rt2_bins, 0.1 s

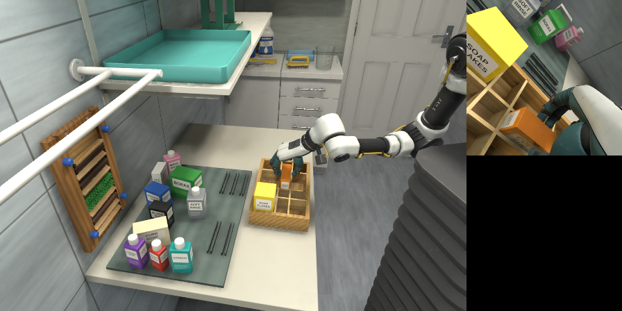R 355 -391 86, -5 -24 -97, 93 -36 4, 35, tips 15 22 124, 24 72 125, 6 72 125, -10 42 56, -22 41 51. Base. Camera 657 422 696, -13 -83 -54, -99 17 -2

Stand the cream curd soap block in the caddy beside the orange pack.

0 128 128 135 128 128 128 158 128 128 128 128 128 128 128 128 128 128 128 129 128 128 129 128 128 128
